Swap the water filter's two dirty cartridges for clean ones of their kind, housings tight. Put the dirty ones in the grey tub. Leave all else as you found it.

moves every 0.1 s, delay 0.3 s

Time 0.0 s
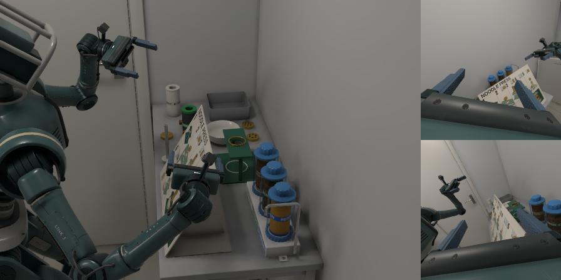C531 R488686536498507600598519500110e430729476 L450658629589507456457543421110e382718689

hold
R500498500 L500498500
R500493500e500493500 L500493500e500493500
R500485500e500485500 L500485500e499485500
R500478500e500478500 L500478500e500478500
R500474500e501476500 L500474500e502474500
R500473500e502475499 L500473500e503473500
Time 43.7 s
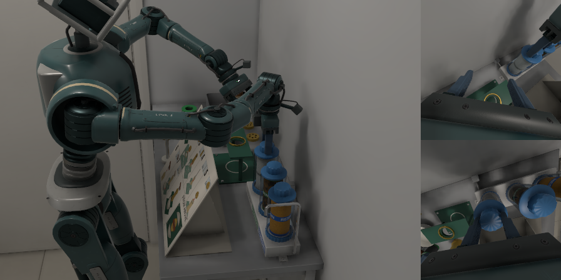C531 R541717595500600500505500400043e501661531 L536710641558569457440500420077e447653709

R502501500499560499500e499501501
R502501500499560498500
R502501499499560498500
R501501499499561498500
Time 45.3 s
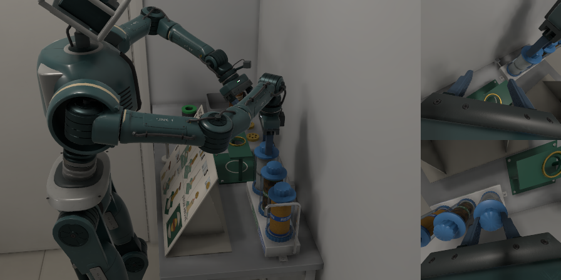C531 R542718595500600502506498600043e500665531 L536710641558569457440500420077e447653709

R500500500498559499500
R500500500499559499500e499502502
R500500500499559499500
R500500500500555500511
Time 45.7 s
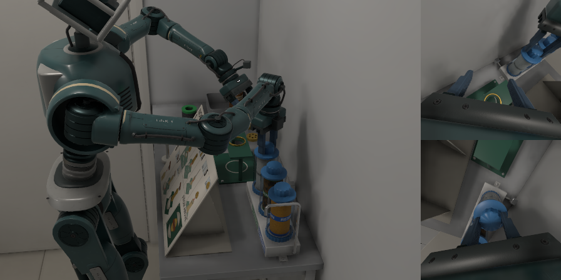C531 R542718595501600501578499563043e500666532 L536710641558569457440500420077e447653709

R501500500500536500500
R501500500500515500500
hold
R499500501500496500500
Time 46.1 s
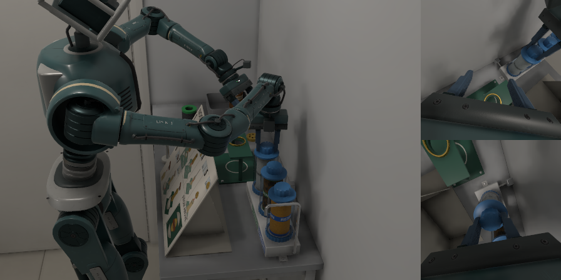C531 R542718594500600500599500486043e500668533 L536710641558569457440500420077e447653709

R499500500500475500500
R500500500500452500500e502493498
R501500500500441500500
R501500500500438501500
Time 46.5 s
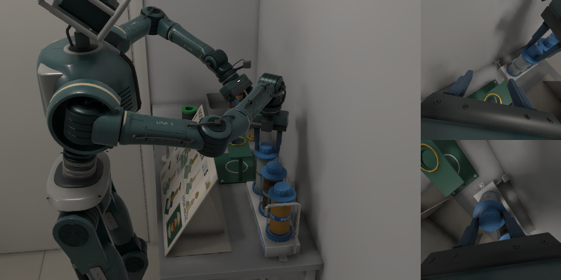C531 R542718594500600500597500474054e499669533 L536710641558569457440500420077e447653709

R500500500500438501500
R500500500500437501500
R500500500500437501500e501494499
R500500500500438501500
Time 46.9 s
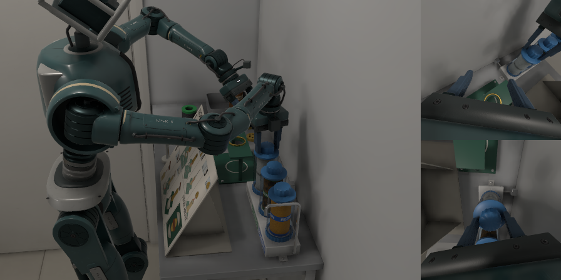C531 R542718595500600500588500548054e500667532 L536710641558569457440500420077e447653709

R500500499500438501500
R500500500500437501500
R500500500500438500500e501494498
R500500500500437500500
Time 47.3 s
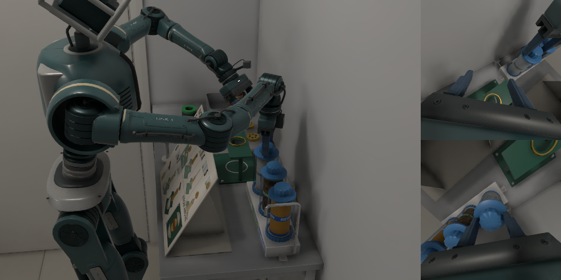C531 R542718595500600500518500598054e500665532 L536710641558569457440500420077e447653709

R500500500500437501500
R500500500500437501500
R500500500500437501500
R500500500500437501500e501495501
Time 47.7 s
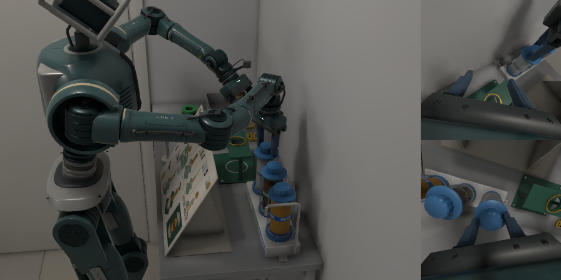C531 R542718595501600500435500576054e501663531 L536710641558569457440500420077e447653709

R500500500499438501500
R500500500500437500500
R500500500500437501500
R500500500500438501500e500496499
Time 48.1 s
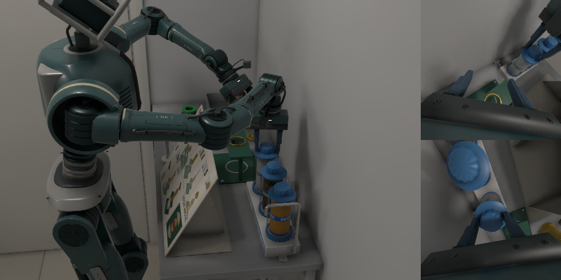C531 R542718594500600500400500497054e501662532 L536710641558569457440500420077e447653709

R500499501500437501500
R500500500500440500478
R500500500500462500500
R500500499500485500500
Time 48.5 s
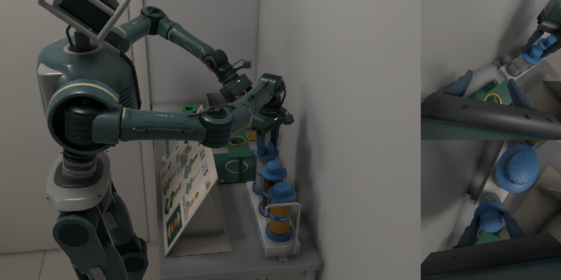C531 R542718595500600500440500420054e501661532 L536710641558569457440500420077e447653709

R500500499
hold
hold
R500500499500524500500
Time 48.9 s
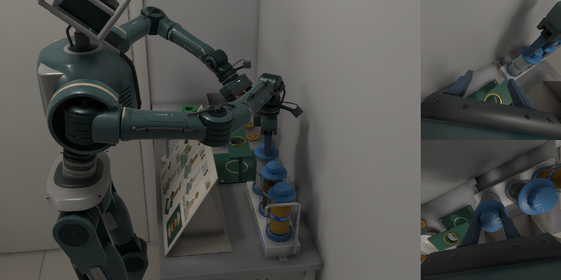C531 R542718595501600500492500400043e501661532 L536710641558569457440500420077e447653709

R500500499500548500500e500499500
R500500499500560499500
R500500499500561499500
R500500500500561499500
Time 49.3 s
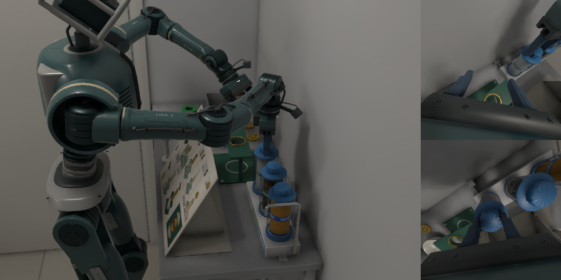C531 R542718595500600500472500404043e501661532 L536710641558569457440500420077e447653709

R500500500500560499500e500501500
R501500500500561498500
R501500500499561498500
R501500500499560498500
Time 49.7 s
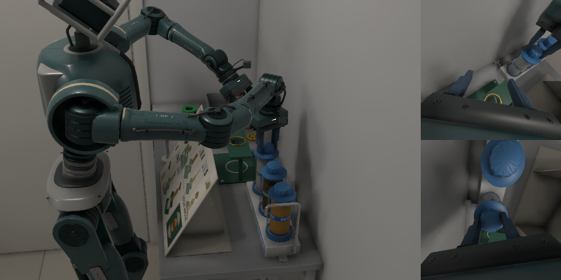C531 R542718595499600500409500459043e501662532 L536710641558569457440500420077e447653709

R501500500499560498500e500501500
R501500500499560498500
R502500500499561498500
R502500500498561498500
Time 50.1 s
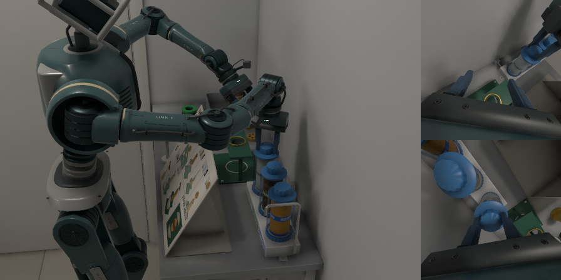C531 R542718595499600501410499543043e501663532 L536710641558569457440500420077e447653709

R502500499498560498500e500501502
R502500499498560498500
R502500499497561498500
R502500499497560499500e500500505
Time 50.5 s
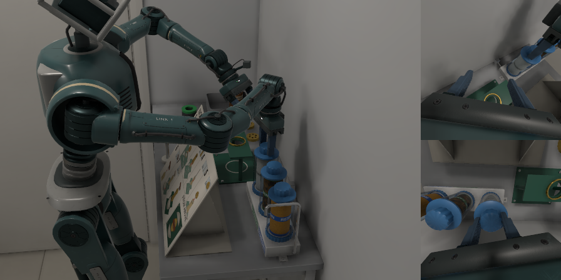C531 R541718595499600502474498597043e500665532 L536710641558569457440500420077e447653709

R502500499497561499500
R502500499497561499500
R502500498498559500500
R501500498498550500500
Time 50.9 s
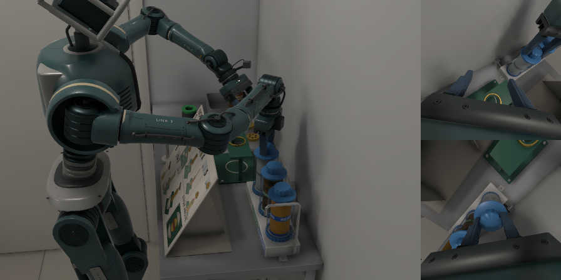C531 R542718595500600502556498583043e500666531 L536710641558569457440500420077e447653709

R501500498498540500500
R501500498498530500500e500499503
R501500498499523500500
R501500499499514500500
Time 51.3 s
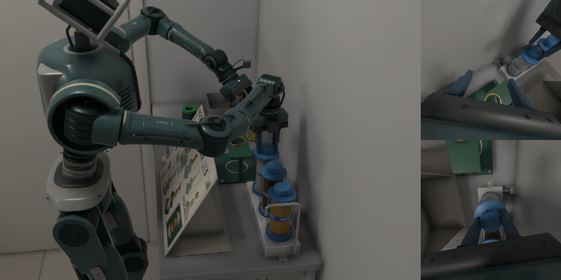C531 R542718595501600501598499521043e500668532 L536710641558569457440500420077e447653709

R501500499500509500500
R501500500
hold
R501500500500504500519
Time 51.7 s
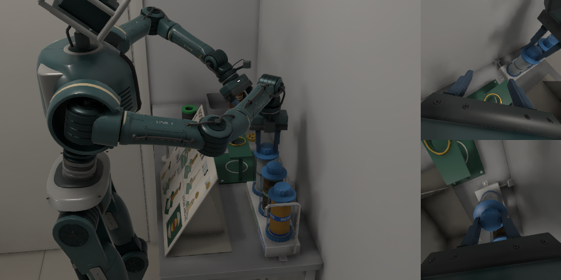C531 R542719595500600500600500498043e500668533 L536710641558569457440500420077e447653709

hold
hold
hold
R499498501
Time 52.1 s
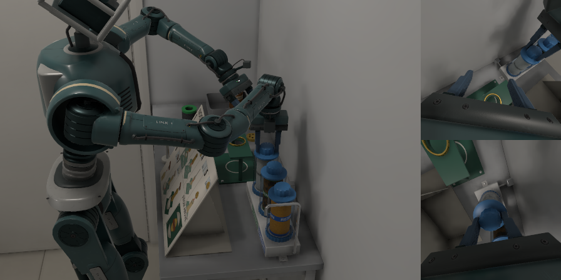C531 R542719594500600500600500496052e500668533 L536710641558569457440500420077e447653709

R499490500
R500480500
R501472496500502499500
R502470490501503499500
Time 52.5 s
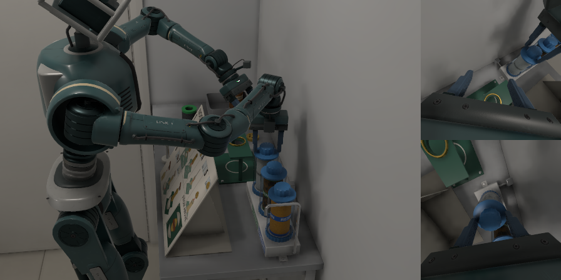C531 R542718595500600500600500494062e500668533 L536710641558569457440500420077e447653709

R504477476501507498500
R506486464502511498500e501496462
R507498455501514499500
R506505455500513501500
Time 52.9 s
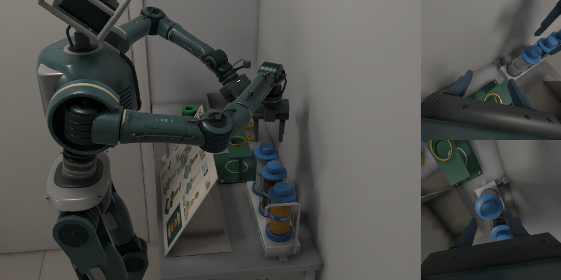C531 R543707592502600501600499490062e501664531 L536710641558569457440500420077e447653709

R503508463499510503500
R500506474498506503500
R499504487
hold
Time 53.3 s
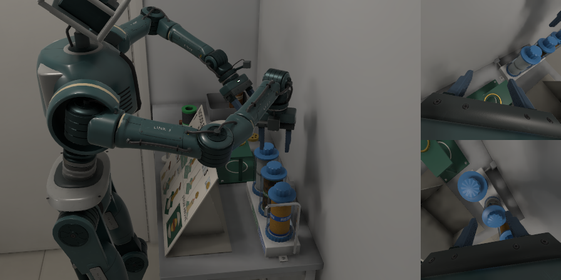C531 R545706574503600502596498472062e500664515 L536710641558569457440500420077e447653709

R500500500
hold
hold
R500500500
hold
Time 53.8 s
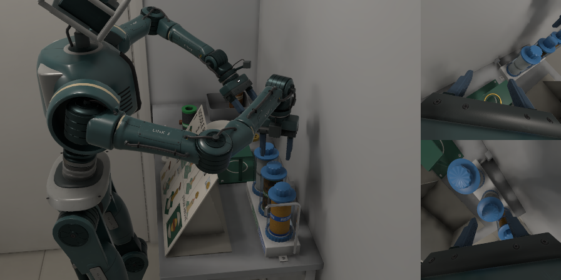C531 R545707569500600500595499469062e500666511 L536710641558569457440500420077e447653709

hold
R499512499
R499523498
R499528498
R500523499
R499515500
hold
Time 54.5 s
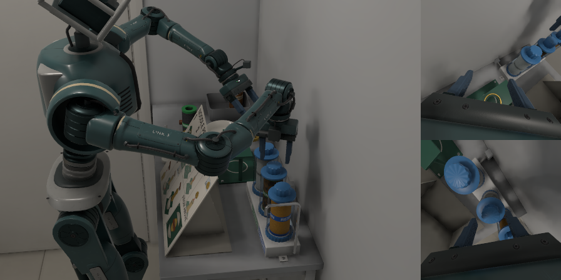C531 R545712569500600500595500469062e499668510 L536710641558569457440500420077e447653709

hold
R500500499500501500470
hold
R500500500
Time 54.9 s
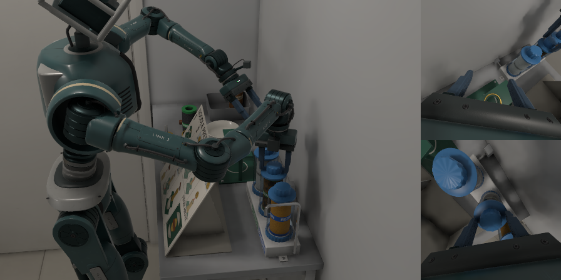C531 R545718569500600500595500469062e498671510 L536710641558569457440500420077e447653709

hold
hold
hold
hold
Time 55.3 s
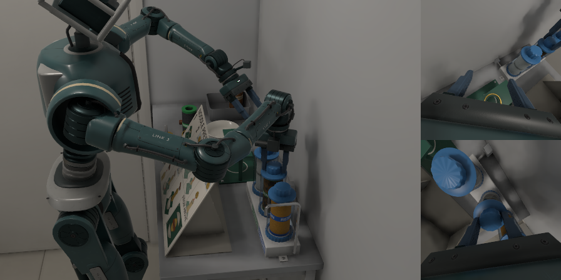C531 R545719568500600500595500468043e498671510 L536710641558569457440500420077e447653709

hold
R501500500500476501500e501494499
R501499500500452501500
R501499500500439501500
R500499500500438502500
R500499500500438502500e502492500
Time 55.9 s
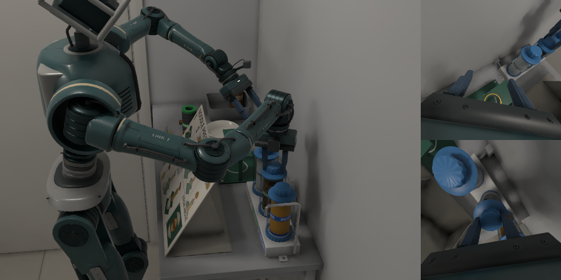C531 R545718568500600500598499479043e498671510 L536710641558569457440500420077e447653709

R500499500500440502500
R500499500499440502500
R500499500499440502500
R499499500499440502500e502493502
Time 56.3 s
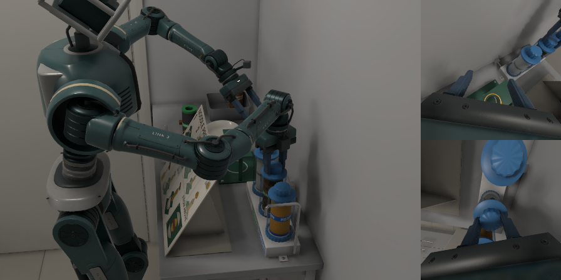C531 R545718568502600500579499561043e499668509 L536710641558569457440500420077e447653709

R499499499498440502500
R499499499498439502500
R499499499498439502500
R500499499498440501500e502493503
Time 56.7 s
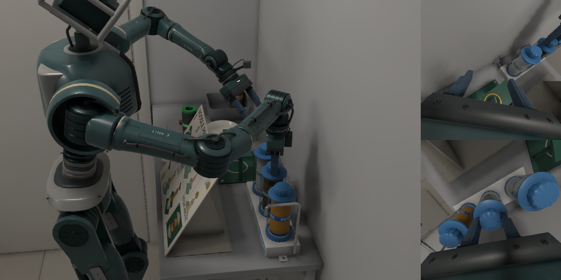C531 R545718569502600501506498600043e499666508 L536710641558569457440500420077e447653709

R500499499498439501500
R500499498498439501500
R500499498499439501500
R500499498499440501500e501494501
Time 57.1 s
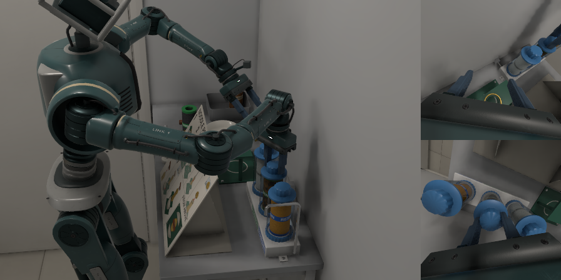C531 R545718569501600502428499569043e499665508 L536710641558569457440500420077e447653709

R500499498499440501500
R501499498499439501500
R501499498499439501500
R501499498499439501500e501494501
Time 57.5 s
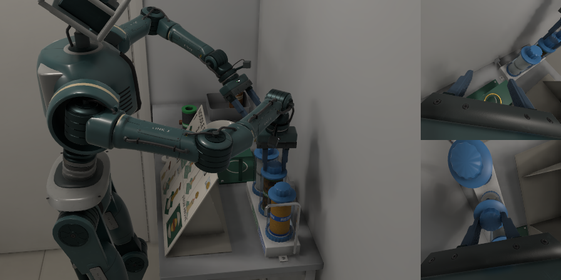C531 R545718569500600501400500490043e500663508 L536710641558569457440500420077e447653709

R501499498499439501500
R501499498499440501500
R502499498499444501511
R502499499499463501500
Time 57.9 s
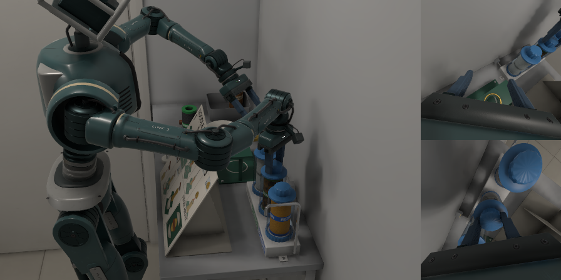C531 R544718569500600501443501418043e500662508 L536710641558569457440500420077e447653709

R500500500499485501500
R499500501499497500500
R499500500500504500500
R500500500500524500500e500499500
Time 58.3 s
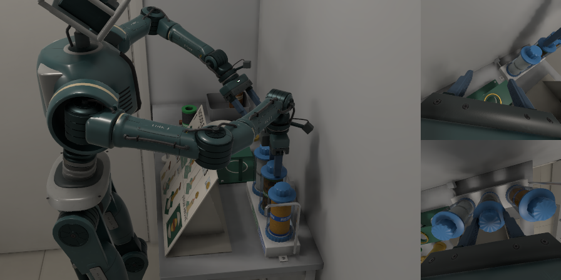C531 R545718568500600501512501401054e500661508 L536710641558569457440500420077e447653709

R500501500500546500500
R500500500500558499500
R500500500499559499500e500502501
R500500500499560499500
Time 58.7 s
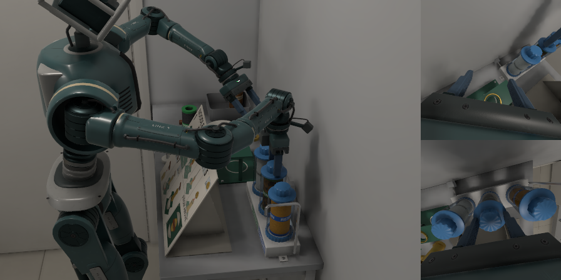C531 R545718568500600500503500400054e500661508 L536710641558569457440500420077e447653709

R500500500500561499500
R500500500500560499500e500501500
R500500500500559500500
R500500501500560500500
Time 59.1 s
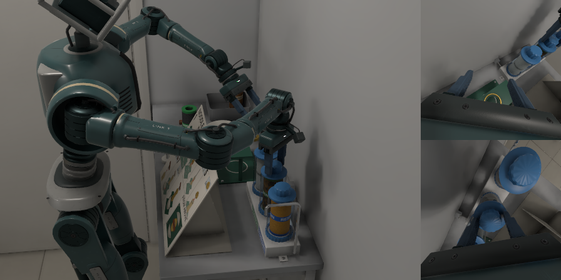C531 R545718568500600500427500431054e500662508 L536710641558569457440500420077e447653709

R500501500500560499500
R500500500500561499500e500502500
R500500500500560499500
R500499500500560499500
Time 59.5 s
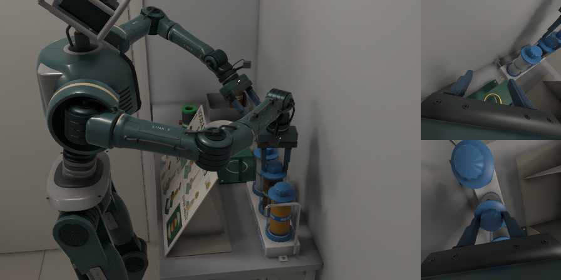C531 R545718568500600500400500509054e500663509 L536710641558569457440500420077e447653709

R500500500500560500500
R500500500500560500500e500502501
R500501500499560500500
R500500500499560499500
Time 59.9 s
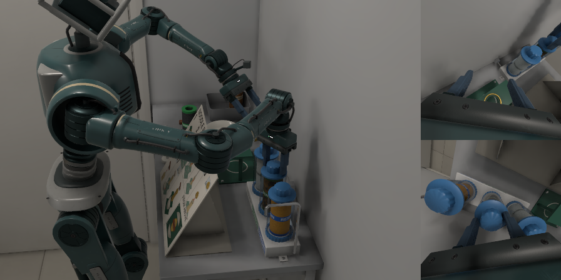C531 R545718568500600500442500582054e499665508 L536710641558569457440500420077e447653709

R499500500500561499500
R500500500500561499500e499503499
R500500500500560499500
R500500501500559499500
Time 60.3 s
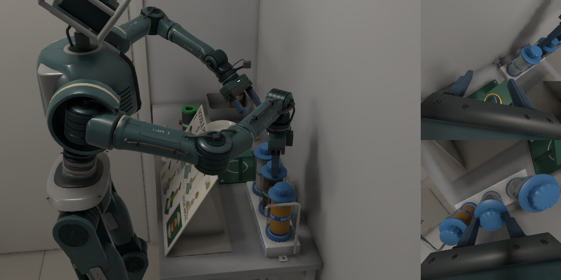C531 R545718568500600500523500597054e499666509 L536710641558569457440500420077e447653709

R499500501500557499478
R500500500500536500500
R500500500500515500500
hold
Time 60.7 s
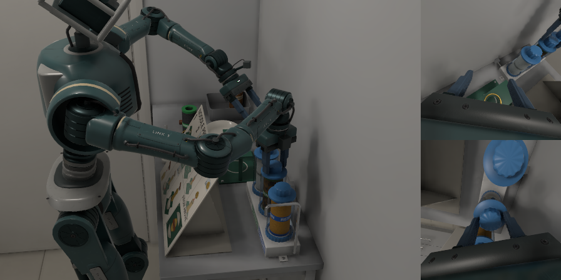C531 R545718568500600500589500545054e499668509 L536710641558569457440500420077e447653709

R500500500500496500500
R500500500500476500500e501494499
R500500500500454501500
R500500500500442501500
